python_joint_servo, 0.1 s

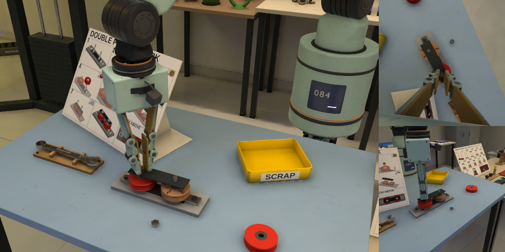R joints 21 52 77 0 50 105, 898 -340 85, 0 0 -100, 80 -59 0, 16. Torso joints 152. Camera 1529 75 635, -78 -36 -52, -42 91 0
arm.servo_j([0.374, 0.915, 1.352, 0.003, 0.874, 1.831])
arm.gripper.move(0.016)
torso.move(0.152)

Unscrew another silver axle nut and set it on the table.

arm.servo_j([0.375, 0.915, 1.352, 0.003, 0.875, 1.473])
arm.gripper.move(0.000)
